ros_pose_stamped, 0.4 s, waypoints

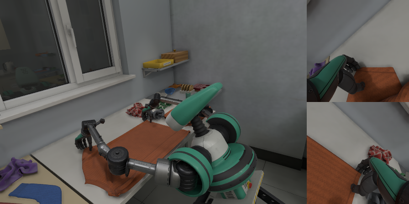R 736 -235 799, -1 0 -100, 100 0 -1, 44, tips 15 17 124, 21 76 125, 4 77 125, -13 78 121, -28 79 109. L 830 248 801, 0 1 -100, -100 0 0, 45, tips 15 -17 124, 21 -76 125, 4 -77 125, -13 -77 122, -28 -79 109. Base. Camera -166 752 1442, 60 -72 -35, -79 -61 -9
right_pose: {position: {x: 0.7361, y: -0.2354, z: 0.7994}, orientation: {x: -0.708, y: -0.706, z: 0.004, w: 0.000}}
right_gripper: {position: 0.0445}
right_thumb: {thumb_x: 0.0148, thumb_y: 0.0172, thumb_z: 0.1242}
right_index: {index_x: 0.0209, index_y: 0.0764, index_z: 0.1254}
right_middle: {middle_x: 0.0039, middle_y: 0.0769, middle_z: 0.1252}
right_ring: {ring_x: -0.0126, ring_y: 0.0776, ring_z: 0.1214}
right_little: {little_x: -0.0277, little_y: 0.0795, little_z: 0.1092}
left_pose: {position: {x: 0.8303, y: 0.2478, z: 0.8009}, orientation: {x: -0.706, y: 0.708, z: 0.005, w: 0.004}}
left_gripper: {position: 0.0445}
left_thumb: {thumb_x: 0.0150, thumb_y: -0.0171, thumb_z: 0.1240}
left_index: {index_x: 0.0212, index_y: -0.0762, index_z: 0.1253}
left_middle: {middle_x: 0.0038, middle_y: -0.0769, middle_z: 0.1251}
left_ring: {ring_x: -0.0126, ring_y: -0.0773, ring_z: 0.1221}
left_little: {little_x: -0.0277, little_y: -0.0793, little_z: 0.1092}
base: {forward: 0.0000, left: 0.0000, turn_left: 0.000}

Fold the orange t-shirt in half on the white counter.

right_pose: {position: {x: 0.7355, y: -0.2358, z: 0.7962}, orientation: {x: -0.708, y: -0.706, z: 0.004, w: 0.001}}
right_gripper: {position: 0.0450}
right_thumb: {thumb_x: 0.0150, thumb_y: 0.0168, thumb_z: 0.1241}
right_index: {index_x: 0.0210, index_y: 0.0768, index_z: 0.1253}
right_middle: {middle_x: 0.0039, middle_y: 0.0772, middle_z: 0.1250}
right_ring: {ring_x: -0.0127, ring_y: 0.0774, ring_z: 0.1214}
right_little: {little_x: -0.0277, little_y: 0.0798, little_z: 0.1092}
left_pose: {position: {x: 0.8310, y: 0.2476, z: 0.7975}, orientation: {x: -0.706, y: 0.708, z: 0.005, w: 0.004}}
left_gripper: {position: 0.0446}
left_thumb: {thumb_x: 0.0152, thumb_y: -0.0170, thumb_z: 0.1240}
left_index: {index_x: 0.0213, index_y: -0.0761, index_z: 0.1253}
left_middle: {middle_x: 0.0037, middle_y: -0.0769, middle_z: 0.1251}
left_ring: {ring_x: -0.0126, ring_y: -0.0779, ring_z: 0.1220}
left_little: {little_x: -0.0276, little_y: -0.0792, little_z: 0.1092}
